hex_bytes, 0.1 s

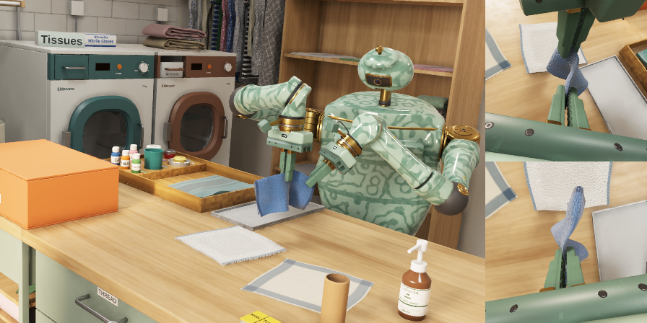R 141 378 1520, 0 100 -1, -74 0 67, 5. L 205 396 1546, -70 70 -17, -23 1 97, 6. Base. Camera 545, 2 22 97, 100 -8 0

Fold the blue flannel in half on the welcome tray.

800800800800800800F5081B83C7EB87E839784F1D800800800
